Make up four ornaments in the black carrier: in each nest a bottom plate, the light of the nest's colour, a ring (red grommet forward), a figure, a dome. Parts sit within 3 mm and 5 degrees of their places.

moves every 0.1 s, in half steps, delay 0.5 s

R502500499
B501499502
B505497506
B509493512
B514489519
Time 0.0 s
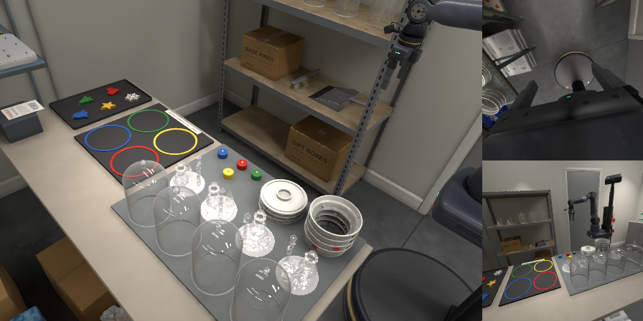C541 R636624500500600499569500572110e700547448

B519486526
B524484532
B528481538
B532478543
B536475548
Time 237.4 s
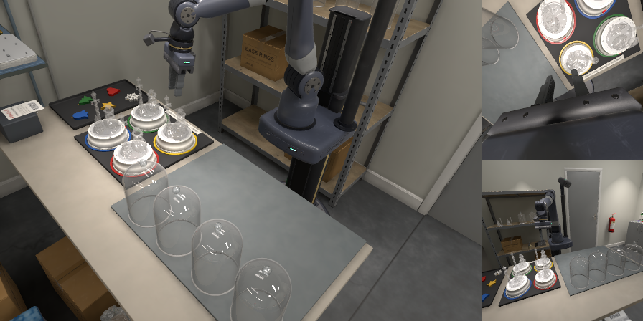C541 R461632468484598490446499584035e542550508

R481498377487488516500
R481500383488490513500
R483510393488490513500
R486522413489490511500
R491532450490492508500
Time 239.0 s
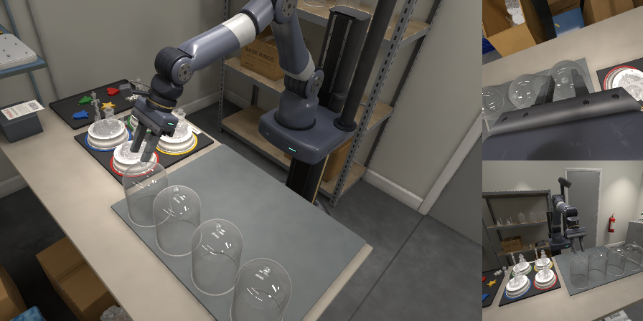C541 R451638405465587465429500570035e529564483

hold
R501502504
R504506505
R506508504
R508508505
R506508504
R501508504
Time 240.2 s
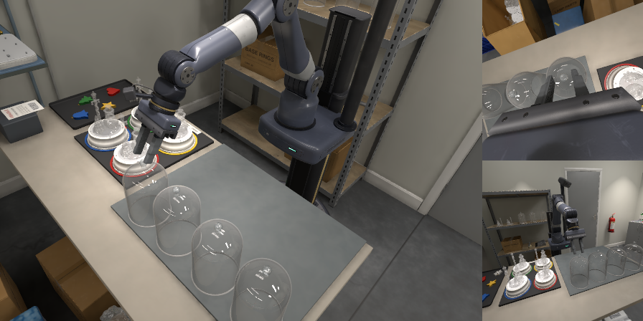C541 R452641406465587465429500570035e529563483

R501510502
hold
R501502502
hold
hold
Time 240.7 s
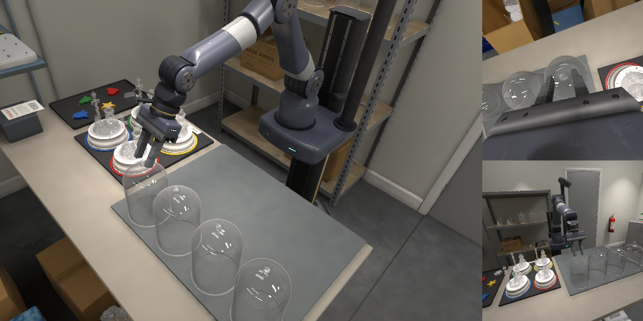C541 R452644406465587465429500570035e529564483

R501498504500500500464
hold
hold
R501498502
hold
hold
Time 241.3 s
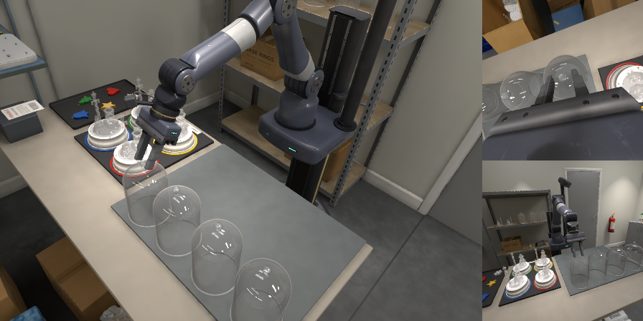C541 R452645406465587465429500570035e529564482

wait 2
R501488502
R501476502
R500456504498506501500
R495438508498514501500
R488418520500520500500
R482406531500524500500
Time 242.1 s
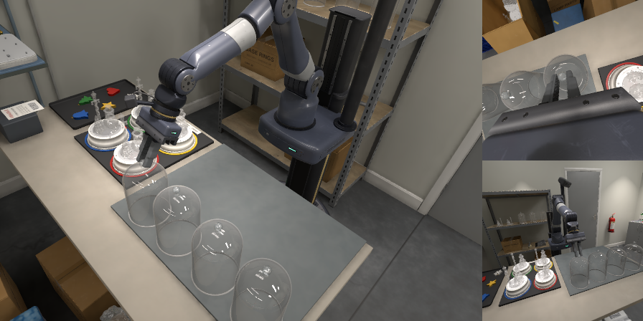C541 R453645406465587465429500570017e529564482

R472404545498526501500
R463410559498524501500
R456420568500522500500
R451428574501522502500
R449440580501520502500
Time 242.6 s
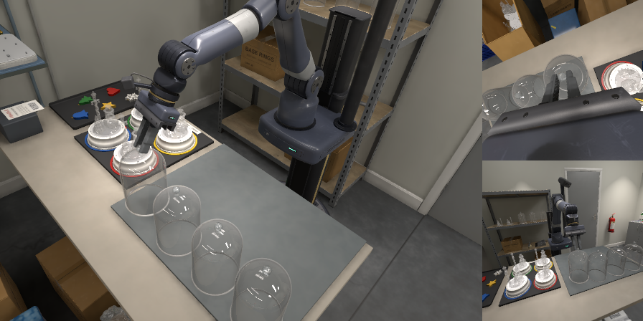C541 R451630408461587469437500578017e532561486

R447446585500518500500
R444452588500516500500
R444460588500516500500
R444464588500514500500
R443464591501512502500
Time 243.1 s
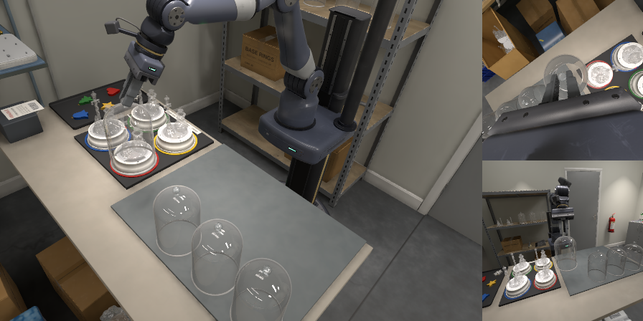C541 R441609423456587477454500589017e531559491

R442466593501512502500
R441470591500510500500
R443474591500508500500
R441482591501506502500
R443494591501506502500
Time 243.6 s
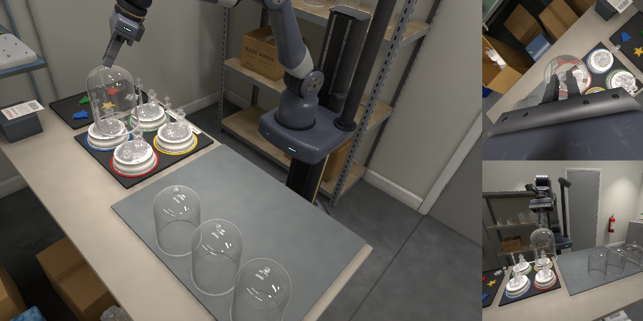C541 R425597446453587484468500595017e524560497

R445510585
R460532563498502501500
R475554542
R491568521
R500574506
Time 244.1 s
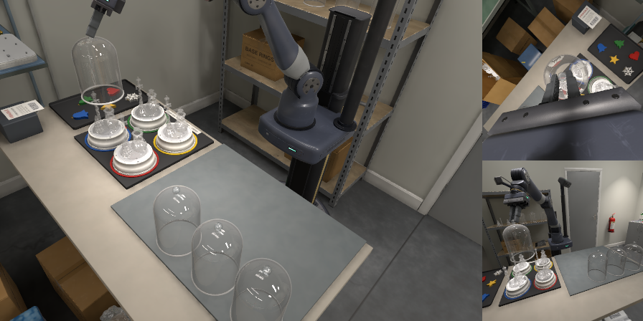C541 R408590470452587488476500597017e512567503

R504574499
R504574499
R504572500
R503568501
R503556501
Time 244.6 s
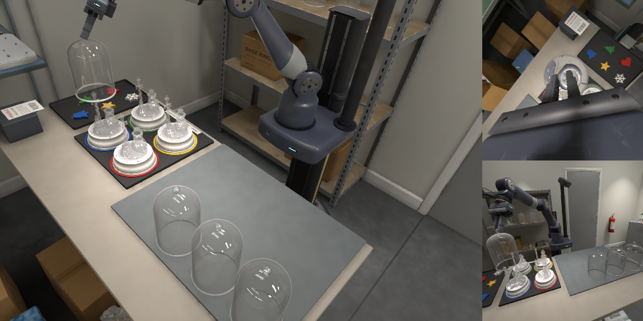C541 R398603485451586488478501598017e508569509

R503548501
R503534501
R503524501
R503510501
hold
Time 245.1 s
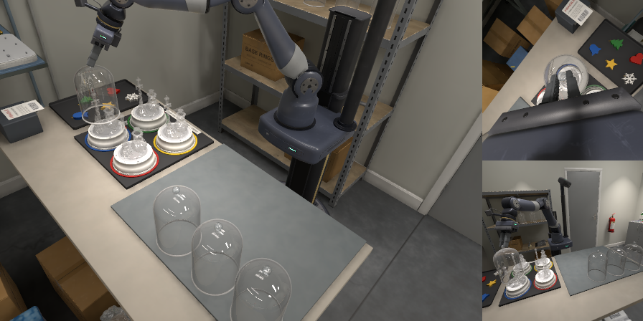C541 R398622485451586489478501598017e509568510

hold
hold
hold
R504496499
hold
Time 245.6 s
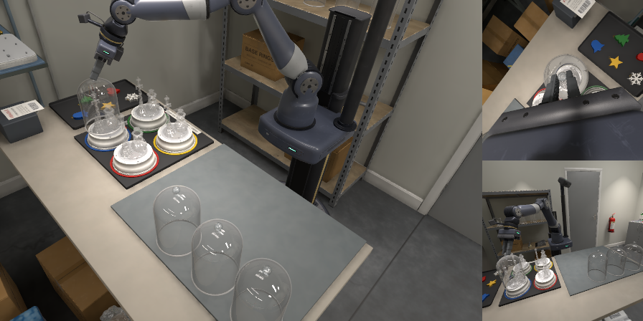C541 R398631485451587489478501598017e509568509

hold
R502498499
hold
hold
hold
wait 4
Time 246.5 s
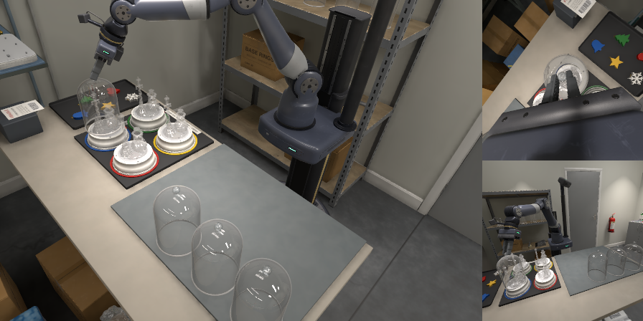C541 R398631485451587489478501598017e509568509

hold
R505500502
R508502503
R510502505
R510504503
R507506502
R503508501
R500508500
R502506499
R503502501
hold
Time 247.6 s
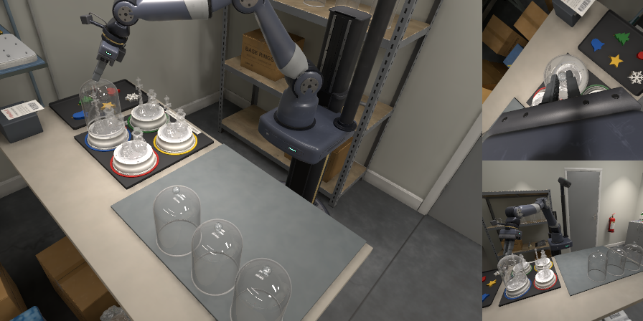C541 R400632485451587489478501598017e510567510

hold
R503498501
R503498501502500499519
hold
hold
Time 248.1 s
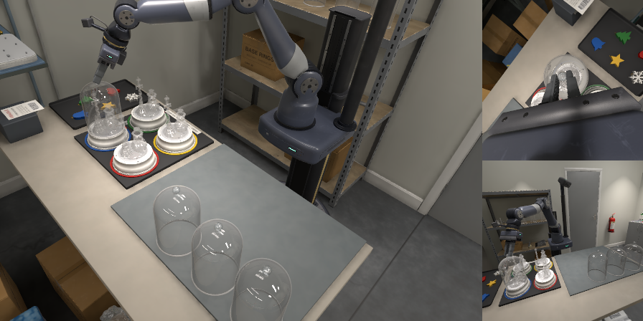C541 R400634485451586489478500598017e510567509

hold
R500496500
R500486500
R503476501
R503466501
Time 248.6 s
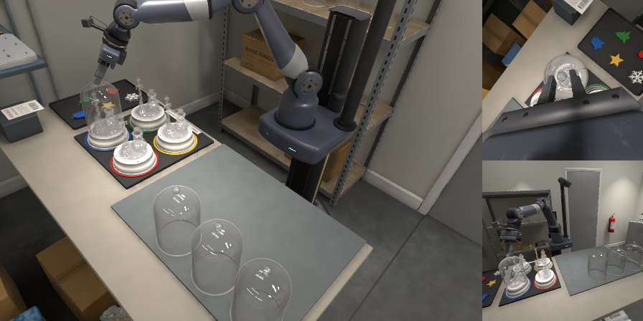C541 R400634485451587489478500598033e510567509

R504462499
R514460482500496500500
R530462461500490500500
R550472434500484500500
R566486415498482501500
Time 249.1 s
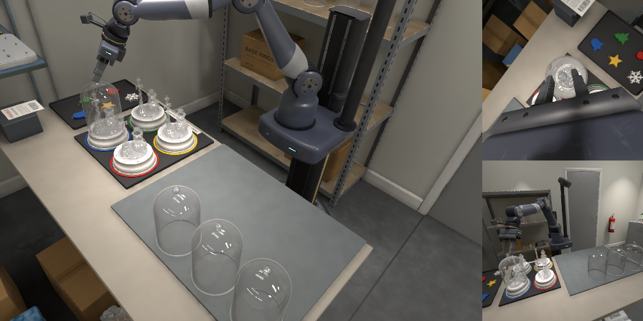C541 R400629485451587489478500598036e510567509

R572496404498480501500
R574502403500478500500
R574506403500478500500
R572506404500480500500
R572508404499480498500
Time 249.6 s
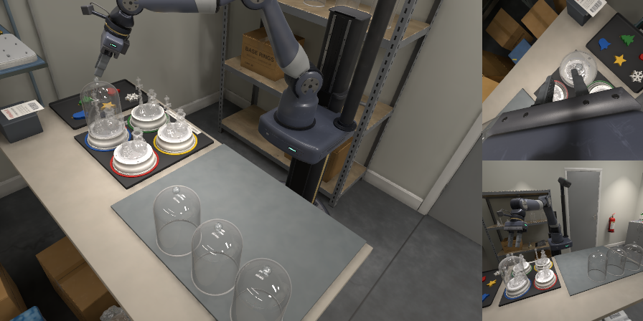C541 R408622474452587485470500595036e515564507

R573510401499480498500
R574510403500480500500
R574510403500478500500
R574510403500478500500
R573510406497480499500
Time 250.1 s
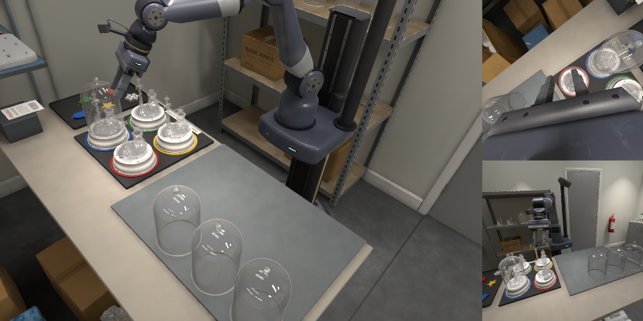C541 R430623445456587475450500587036e528558500

R574510403497480499500
R571512406500480500500
R572518404500478500500
R571520406500478500500
R569524411499480498500
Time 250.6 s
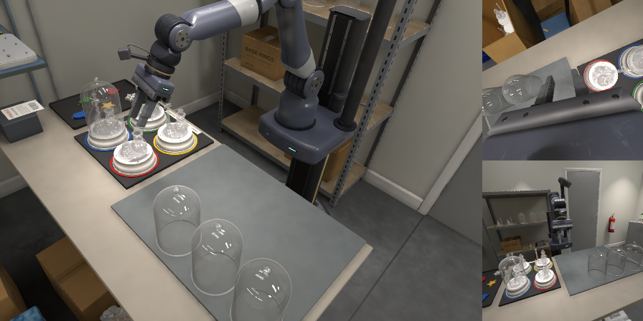C541 R449626421461587468436499577036e533557494

R562530422497482499500
R542532447498486501500
R523528470500490500500
R511518489
hold
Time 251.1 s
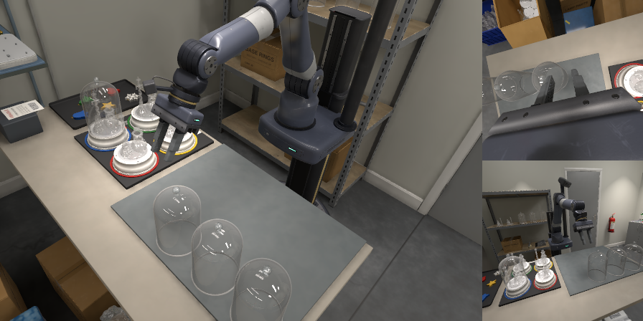C541 R468631395468587462422499563036e537560483

hold
hold
R499498503
hold
hold
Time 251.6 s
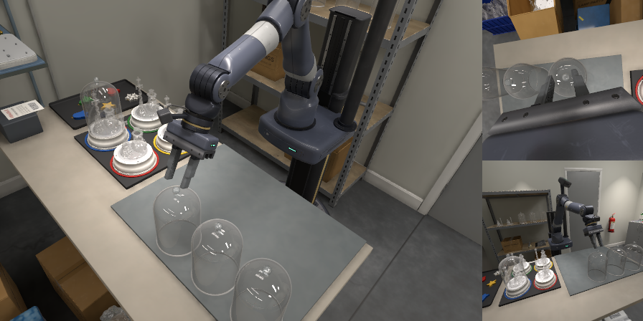C541 R477638384473587459417500555036e537564476

hold
R500498504
hold
R500498504
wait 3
R501502502
R499506503
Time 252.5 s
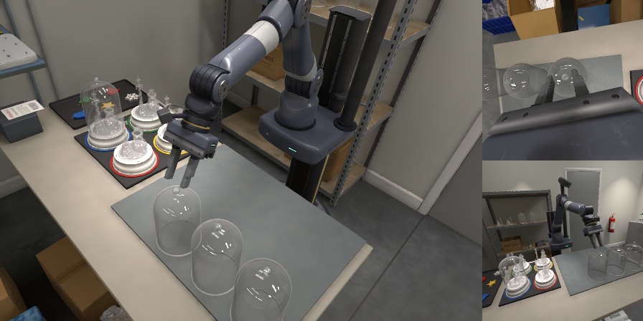C541 R477638384473587459417500555036e537564476

R499508503
R499510503
R501510502
R501510502
R501510504
R500510504
R499508503
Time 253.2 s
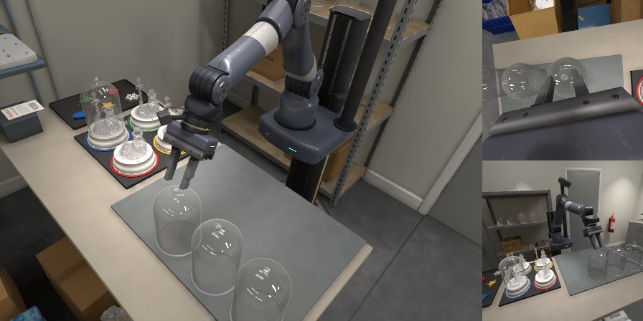C541 R476639384472587459417500555036e537564476

R501508502
R501510502
R501508502
hold
hold
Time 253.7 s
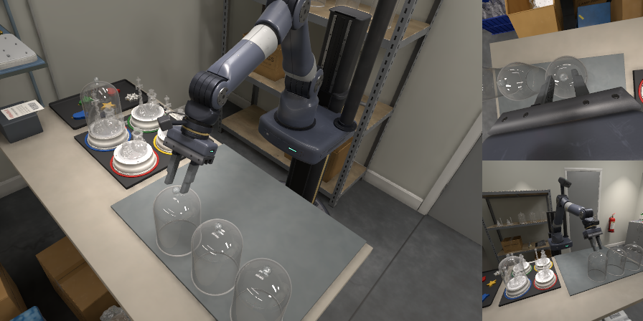C541 R476643384473587459417500555036e537565475

R501498504498500501464
hold
R499498503500500500500
R499498503
hold
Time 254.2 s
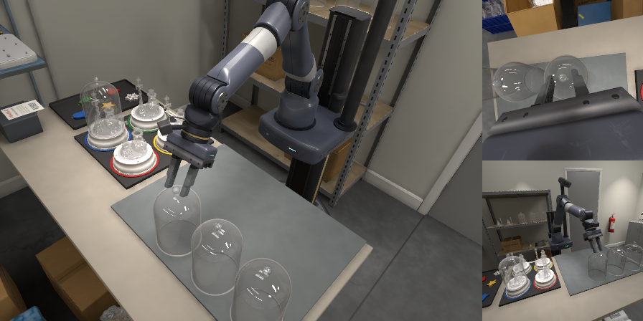C541 R476645384473587459417500555036e536566474

hold
hold
hold
R501488502
R501476502
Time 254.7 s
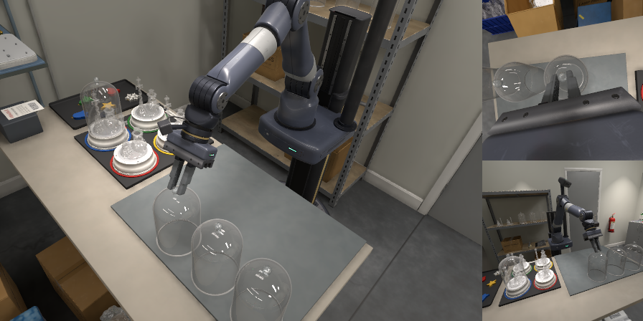C541 R476645384472587458417500555017e536565475

R500458506500504500500
R497442514500510500500
R488424530498514501500
R481416550498516501500
R475418569500518500500
R471430582500520500500
R466442590500520500500
